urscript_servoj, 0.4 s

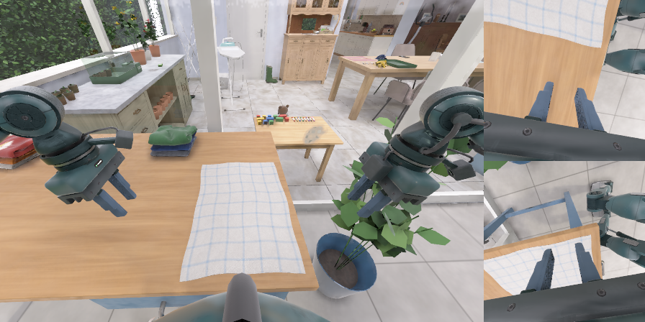R joints 93 73 -81 126 -75 89 -36, 351 -249 997, 0 21 -98, -100 -1 -1, 33. L joints 106 73 -95 126 107 -86 -36, 352 250 997, 1 -21 -98, -100 -1 0, 33. Torso joints 365. Base. Head 0 39. Camera 115 0 1304, 78 0 -63, 0 -100 0
servoj([1.6261, 1.2731, -1.4109, 2.2009, -1.3113, 1.5592, -0.6283]) # right
rq_move(179) # right
servoj([1.8415, 1.2747, -1.6505, 2.1977, 1.8597, -1.4977, -0.6313]) # left
rq_move(178) # left
set_torso([0.365])
set_base([0.000, 0.000, 0.0000])
set_head([0.0009, 0.6828])

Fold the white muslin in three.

servoj([1.5257, 1.2235, -1.4635, 2.3312, -1.4352, 1.4202, -0.4763]) # right
servoj([1.7416, 1.2279, -1.6958, 2.3600, 1.7258, -1.3458, -0.4211]) # left
set_base([0.000, 0.000, 0.0001])
set_head([0.0009, 0.6844])
